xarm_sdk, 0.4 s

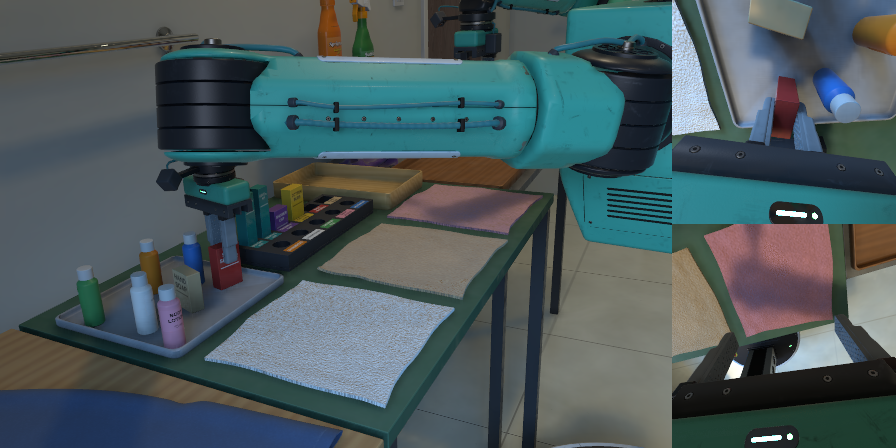R 431 -256 989, 0 0 -100, 0 -100 0, 110. L 619 295 811, 0 0 -100, 99 -15 0, 21. Base. Camera -68 942 1173, 55 -77 -33, -82 -57 -6
right.set_servo_cartesian([430.9, -255.7, 988.8, -180.0, 0.1, 0.0])
right.set_gripper_position(850)
left.set_servo_cartesian([618.8, 294.9, 810.7, -179.8, -0.2, 81.6])
left.set_gripper_position(166)
base.move(0.0, 0.0, 0.0)

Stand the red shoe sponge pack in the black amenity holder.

right.set_servo_cartesian([431.0, -255.7, 988.8, -180.0, 0.1, 0.0])
left.set_servo_cartesian([618.7, 294.9, 821.7, -179.9, -0.2, 81.6])
left.set_gripper_position(137)
base.move(0.1, -0.2, 0.0)
